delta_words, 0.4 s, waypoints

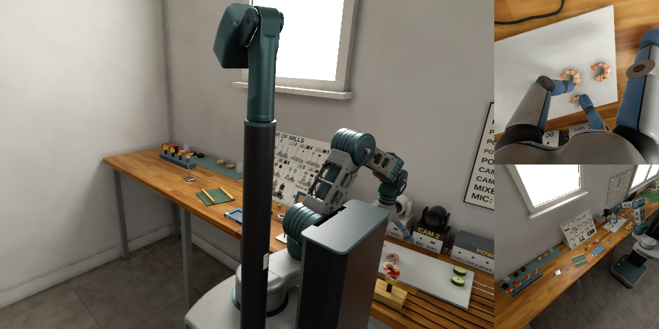R 505 643 1034, -5 100 8, 16 -7 98, 19, tips 0 -19 157, 124 0 138, 0 19 157, -124 0 138. Base. Camera 1558, 1 33 94, 100 -2 0

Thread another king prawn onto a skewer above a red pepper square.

R right 2 down 35 tipaway 1 cw 2 open 1t500499500i500500500m500501500r500500500
